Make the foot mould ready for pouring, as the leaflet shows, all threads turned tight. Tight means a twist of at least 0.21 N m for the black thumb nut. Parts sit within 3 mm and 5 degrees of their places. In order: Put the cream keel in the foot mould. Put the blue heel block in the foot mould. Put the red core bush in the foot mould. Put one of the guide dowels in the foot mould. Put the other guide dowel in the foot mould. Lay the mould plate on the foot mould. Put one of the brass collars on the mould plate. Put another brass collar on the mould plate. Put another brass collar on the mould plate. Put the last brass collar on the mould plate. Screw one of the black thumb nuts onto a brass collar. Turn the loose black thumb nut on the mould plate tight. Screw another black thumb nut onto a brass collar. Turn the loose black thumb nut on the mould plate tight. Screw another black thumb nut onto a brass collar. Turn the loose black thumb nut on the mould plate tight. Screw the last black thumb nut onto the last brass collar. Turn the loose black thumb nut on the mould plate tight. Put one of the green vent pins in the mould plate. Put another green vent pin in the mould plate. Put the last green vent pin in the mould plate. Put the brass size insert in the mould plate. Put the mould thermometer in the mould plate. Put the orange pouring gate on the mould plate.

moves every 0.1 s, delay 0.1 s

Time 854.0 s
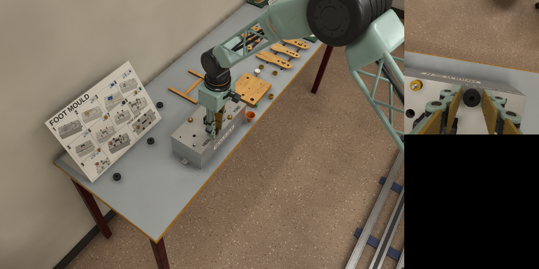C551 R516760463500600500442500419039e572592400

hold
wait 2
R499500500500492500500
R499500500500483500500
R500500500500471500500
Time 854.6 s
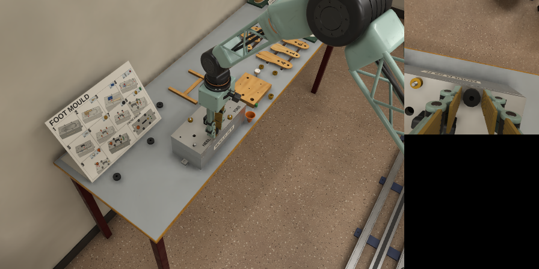C551 R516759463500600500448500415039e572592400

R500500500500462500500
R500500500500457500500
R500500500500456500500
R500500500500456500500
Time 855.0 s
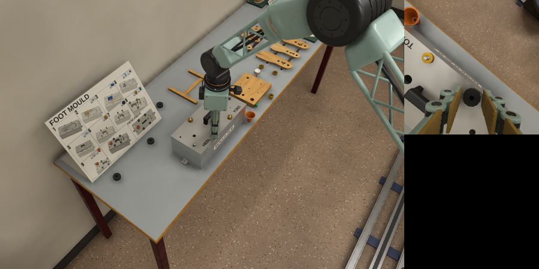C551 R516759463500600500499500400039e572592400

R500500500500456500500
R500500500500456500500
R500500500500457500500
R500500500500457500500
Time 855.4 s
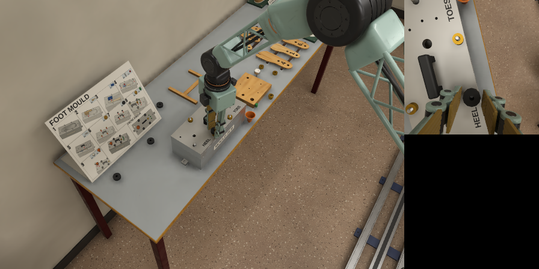C551 R516759463500600500558500419039e572592400

R500500500500457500500
R500500500500456500500
R500500500500456500500
R500500500500456500500
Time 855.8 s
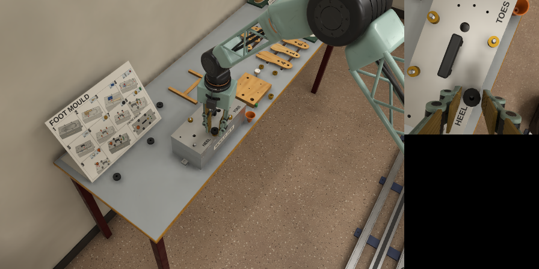C551 R516759463500600500595500468039e572592400

R500500500500457499500
R500500500500457499500
R500500500500457500500
R501500500500456500500
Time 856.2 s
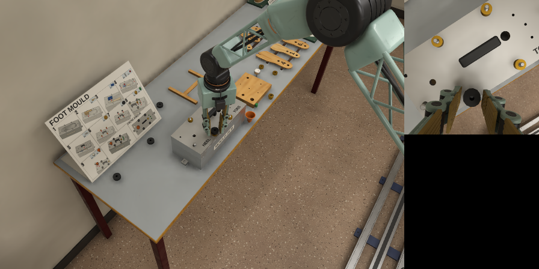C551 R516759463500600500596500529039e572592400

R500500500500456500500
R499500500500456500500
R500500500500457500500
R501500500500457500500
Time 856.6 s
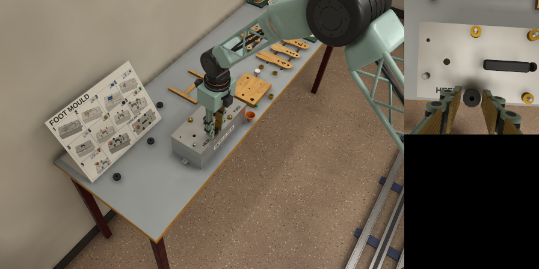C551 R516759463500600500560500580039e572592400

R500500500500457500500
R500500500500456500500
R500500500500456500500
R500500500500457500500
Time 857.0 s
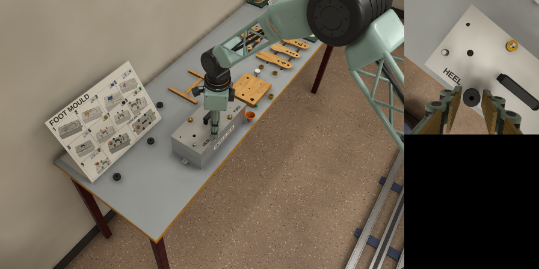C551 R516759463500600500503500600039e572592400

R500500500500457500500
R500500500500457500500
R500500500500456500500
R500500500500456500500
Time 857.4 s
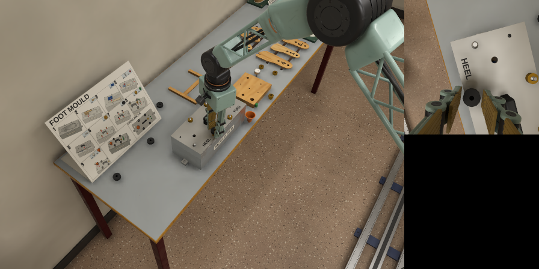C551 R516759463500600500444500583039e572592400

R500500500500457500500
R500500500500457500500
R500500500500457500500
R500500500500456500500
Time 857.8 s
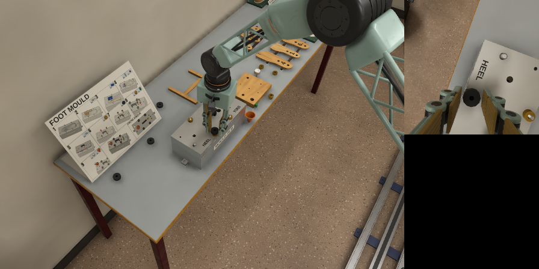C551 R516759463500600500406500535039e572592400

R500500500500456500500
R500500500500459500500
R500500500500462500500
R500500500500472500500
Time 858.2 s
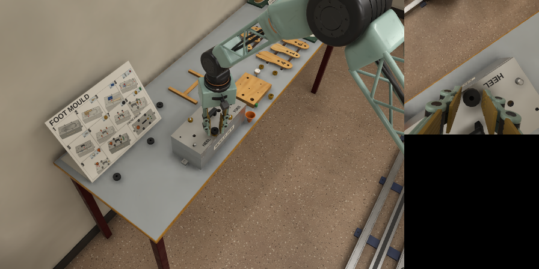C551 R516759463500600500403500475039e572592400

R500500500500486500500
hold
hold
R500500500500501500481
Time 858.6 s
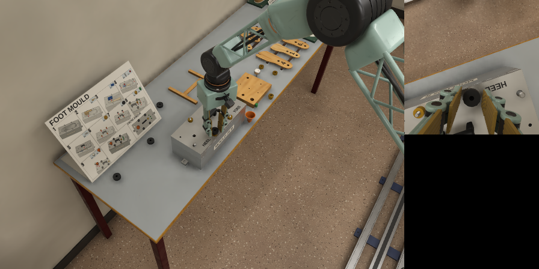C551 R516759463500600500410500457039e572592400

hold
hold
hold
R500500500500503500500
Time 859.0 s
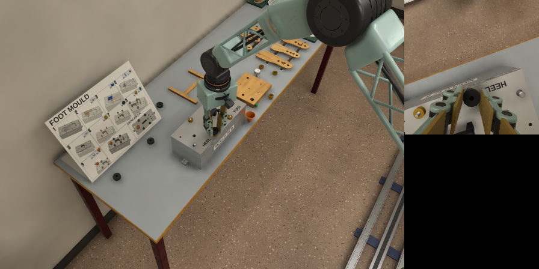C551 R516759463500600500409500458030e572592400

R500500500500516500500
R500500500500531500500
R500500500500540500500
R500500500500542500500
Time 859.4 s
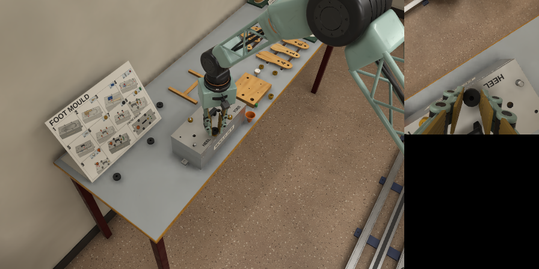C551 R516759463500600500401500486030e572592400

R500500500500543500500
R500500500500543500500
R500500500500542500500
R500500500500542500500
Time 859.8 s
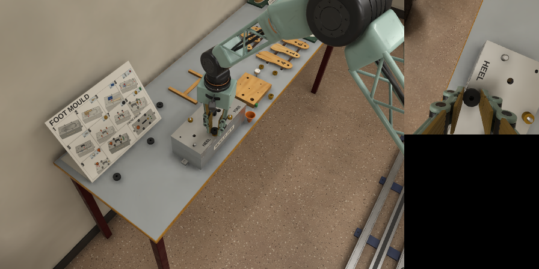C551 R516759463500600500411500545030e572592400

R500500500500542500500
R500500500500542500500
R500500500500542500500
R500500500500543500500
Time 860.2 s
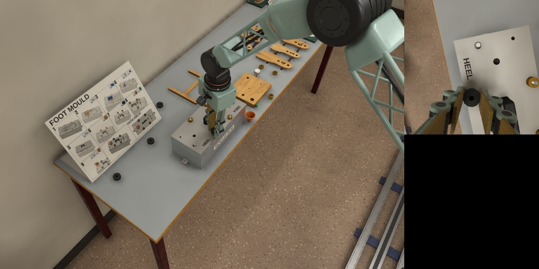C551 R516759463500600500452500588030e572592400

R500500500500543500500
R500500500500542500500
R500500500500542500500
R500500500500542500500
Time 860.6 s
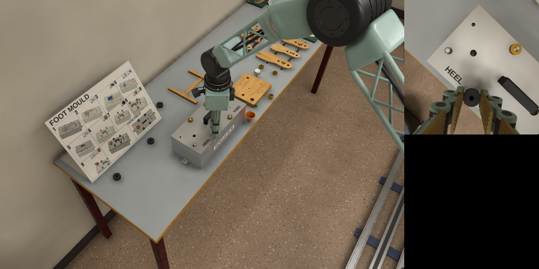C551 R516759463500600500510500599030e572592400

R500500500500542500500
R500500500500542500500
R500500500500543500500
R500500500500543500500
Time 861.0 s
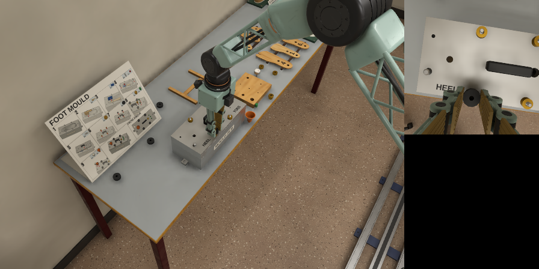C551 R516759463500600500565500576030e572592400

R500500500500543500500
R500500500500542500500
R500500500500542500500
R500500500500542500500
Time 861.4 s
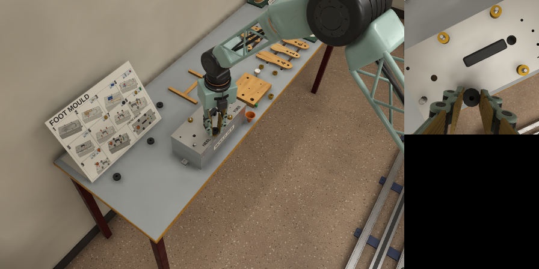C551 R516759463500600500597500525030e572592400

R500500500500542500500
R500500500500542500500
R500500500500542500500
R500500500500543500500
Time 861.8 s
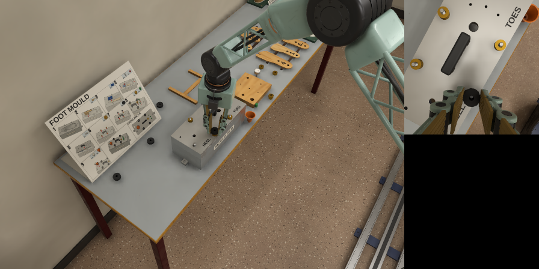C551 R516759463500600500596500473030e572592400

R500500500500543500500
R500500500500542500500
R500500500500542500500
R500500500500542500500
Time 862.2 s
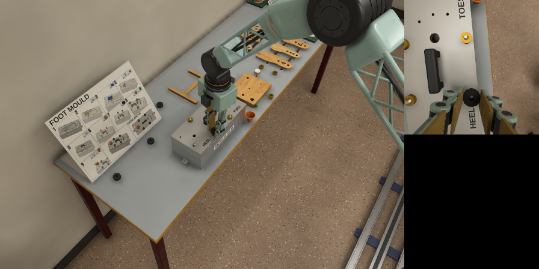C551 R516760463500600500558500418030e572592400

R500500500500542500500
R500500500500542500500
R500500500500543500500
R500500500500542500500
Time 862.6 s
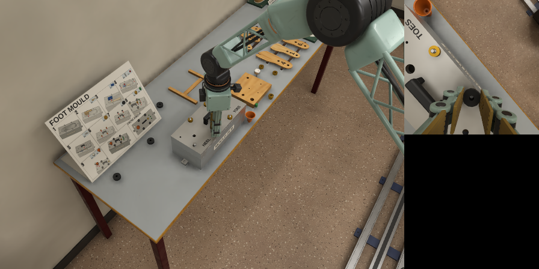C551 R516760463500600500501500400030e572592400

R500500500500539500500
R500500500500533500500
R500500500500525500500
R500500500500516500510
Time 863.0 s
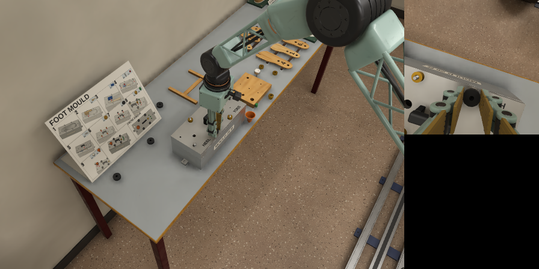C551 R516760463500600500451500413030e572592400

R500500500500508500509
hold
hold
hold
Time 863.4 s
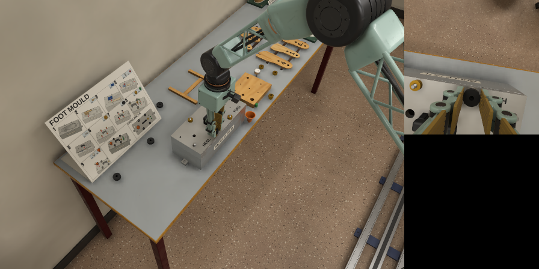C551 R516760463500600500442500419030e572592400

hold
hold
hold
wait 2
R500500500500483500500
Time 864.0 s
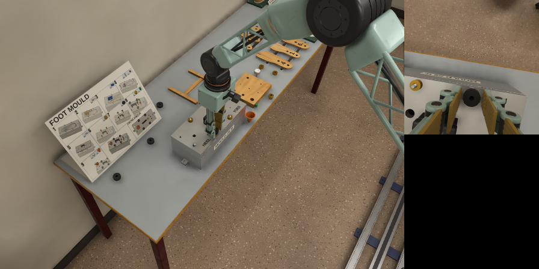C551 R516760463500600500442500419039e572592400

R500500500500466500500
R500500500500457500500
R500500500500457500500
R500500500500457500500
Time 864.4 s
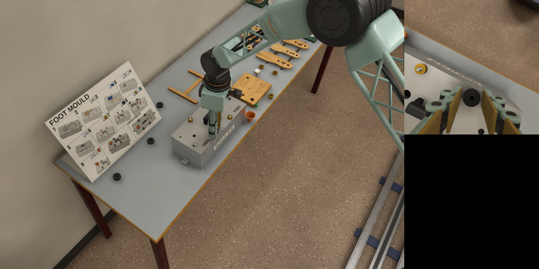C551 R516760463500600500477500403039e572592400

R500500500500457500500
R500500500499457500500
R500500500499458500500
R500500500500458500500
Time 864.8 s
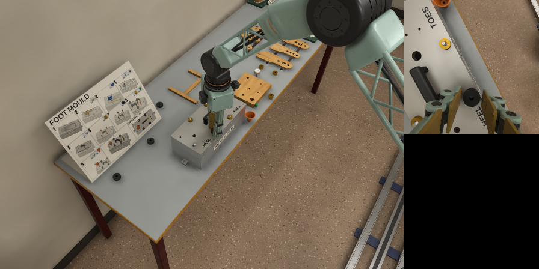C551 R516760463500600500537500407039e572592400

R500500500500457500500
R500500500500457500500
R500501501500458500500
R500500500500458500500
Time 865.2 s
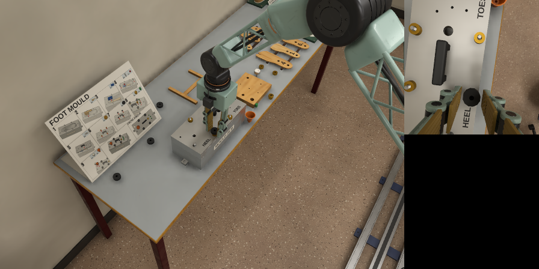C551 R516760463500600500584500445039e572592400

R500500500500457500500
R500500500500457500500
R500500500500457500500
R500500500500458500500
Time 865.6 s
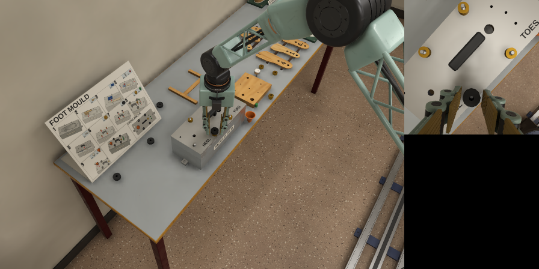C551 R516760463500600500600500503039e572592400

R500500500500458500500
R500500500500457500500
R500500500500457500500
R500500500500457500500
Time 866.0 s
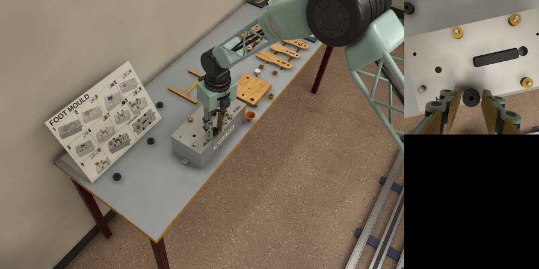C551 R516760463500600500580500560039e572592400

R500500500500458500500
R500500500500458500500
R500500500500457500500
R500500500500457500500
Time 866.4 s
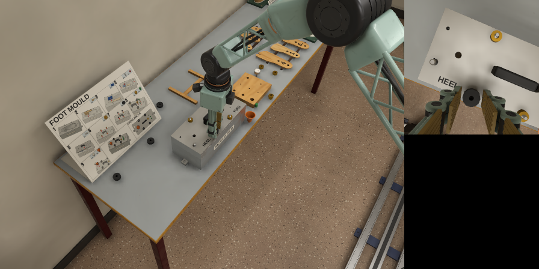C551 R516760463500600500531500595039e572592400

R500500500500458500500
R500500500500458500500
R500500500500457500500
R500500500500457500500
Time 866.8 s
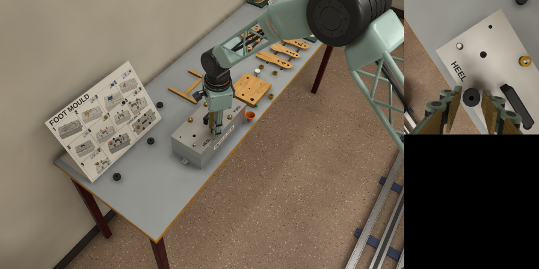C551 R516760463500600500471500596039e572592400

R500500500500457500500
R500500500500458500500
R500500500500458500500
R500500500500457500500
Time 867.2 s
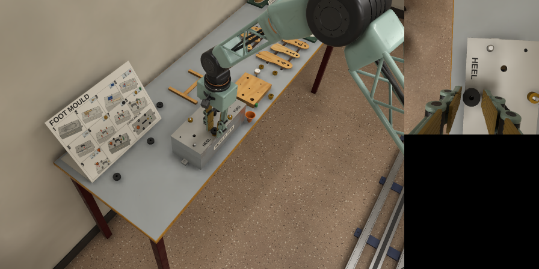C551 R516760463500600500421500562039e572592400

R500500500500457500500
R500500500500458500500
R500500500500458500500
R500500500500461500500
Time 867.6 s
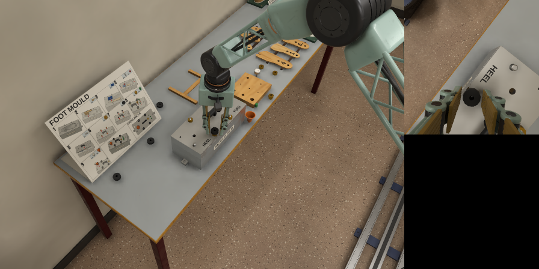C551 R516760463500600500400500505039e572592400

R500500500500466500500
R500500500500479500500
hold
R500500500500499500500
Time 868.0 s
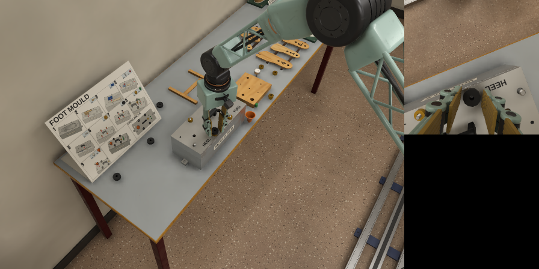C551 R516760463500600500408500461039e572592400

hold
R500500500500500500481
hold
hold
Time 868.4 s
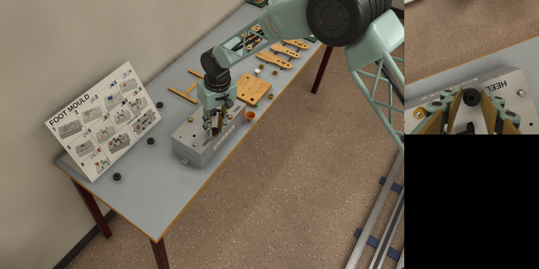C551 R516760463500600500409500458033e572592400

hold
R500500500500503500500
R500500500500517500500
R500500500500532500500
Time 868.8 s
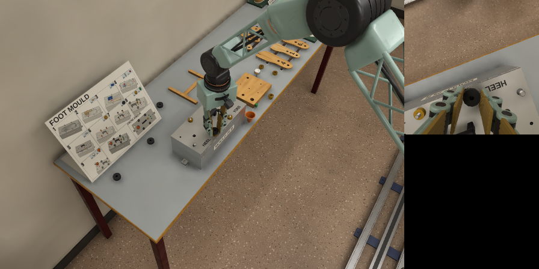C551 R516760463500600500408500462030e572592400

R500500500500540500500
R500500500500542500500
R500500500500542500500
R500500500500542500500
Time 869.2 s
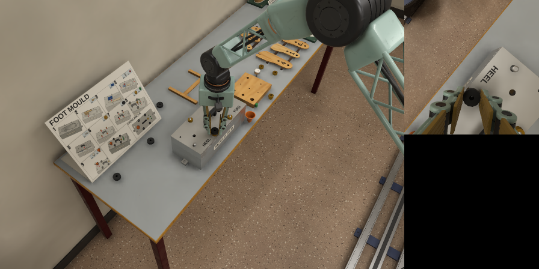C551 R516760463500600500402500517030e572592400

R500500500500542500500
R500500500500542500500
R500500500500542500500
R500500500500543500500
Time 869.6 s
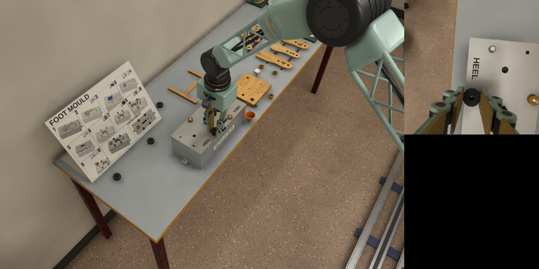C551 R516760463500600500428500570030e572592400

R500500500500543500500
R500500500500542500500
R500500500500542500500
R500500500500542500500
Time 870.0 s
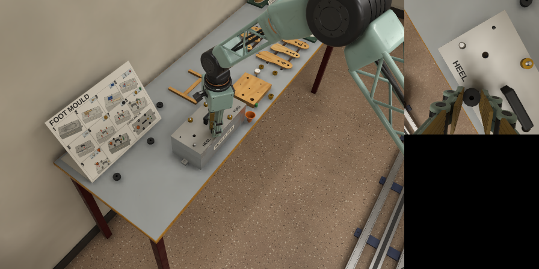C551 R516760463500600500481500598030e572592400

R500500500500542500500
R500500500500542500500
R500500500500542500500
R500500500500542500500
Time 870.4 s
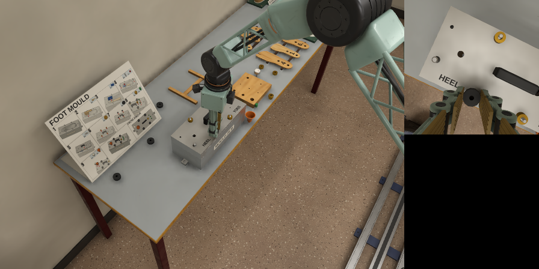C551 R516760463500600500540500592030e572592400

R500500500500542500500
R500500500500543500500
R500500500500543500500
R500500500500542500500
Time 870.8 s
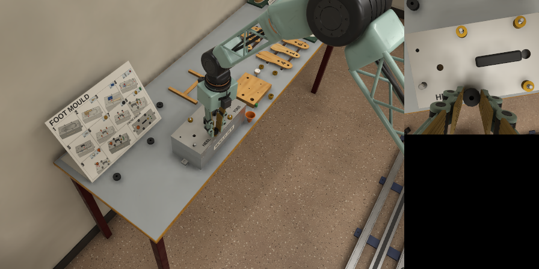C551 R516760463500600500585500552030e572592400

R500500500500542499500
R500500500500542499500
R500500500500542500500
R500500500500542500500
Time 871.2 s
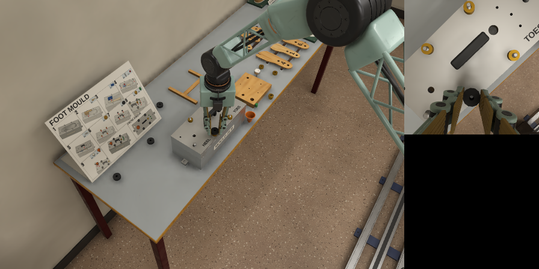C551 R516760463500600500600500494030e572592400

R500500500500542500500
R500500500500542500500
R500500500500542500500
R500500500500542500500
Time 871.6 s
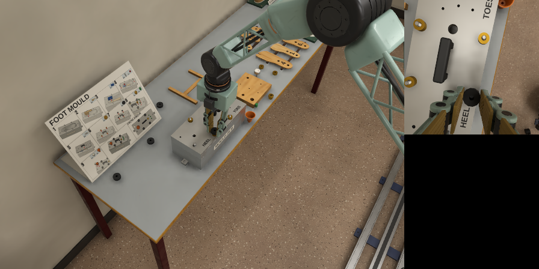C551 R516760463500600500579500439030e572592400

R500500500500542500500
R500500500500543500500
R500500500500543500500
R500500500500542500500
